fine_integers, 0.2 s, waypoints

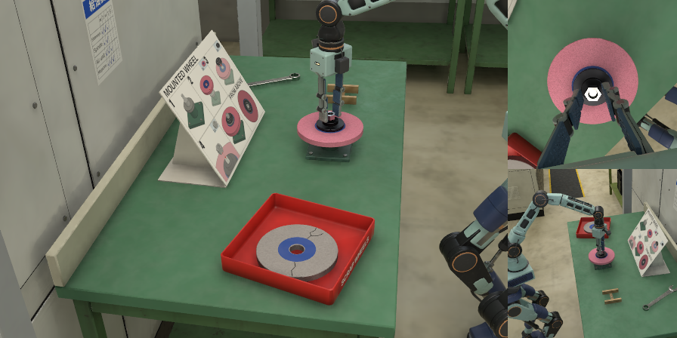R 556 -199 124, 0 0 -100, -89 -46 0, 37. Base. Camera 981 1288 935, -12 -83 -54, -98 17 -5
55557,-19931,12390,26859,-16260,55,3650,0,0,0

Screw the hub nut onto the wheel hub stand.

55477,-20042,12470,31297,-2600,67,3552,0,0,0
